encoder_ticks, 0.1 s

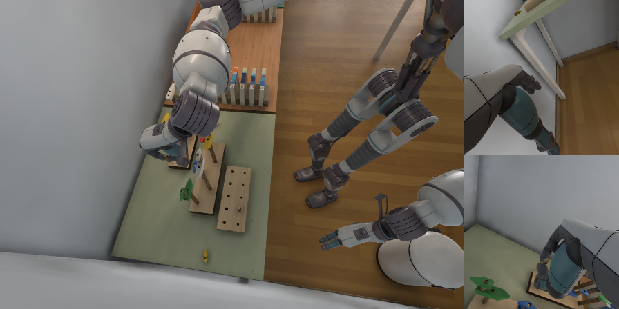R joints 87 18 -79 93 32 -102 96, 768 39 1025, 6 -2 -100, 87 -49 7, 0, tips 24 41 133, 27 69 136, 9 55 79. L joints -32 13 18 121 30 -41 -13, 249 382 652, 0 0 -100, -100 0 0, 119, tips 21 14 152, 30 -130 154, 6 -130 154. Torso joints 531. Base. Camera 621 402 1627, -6 -46 -89, -96 28 -8
3039,2256,1146,3111,2416,891,3140,0,24,41,133,27,69,136,9,55,79,1682,2192,2253,3425,2391,1582,1901,119,21,14,152,30,-130,154,6,-130,154,531,0,0,2048

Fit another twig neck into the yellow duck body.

3038,2334,1151,3143,2423,926,3112,0,25,47,131,28,63,133,9,55,78,1683,2191,2254,3427,2390,1581,1902,119,21,13,152,30,-130,154,6,-130,154,530,0,0,2048
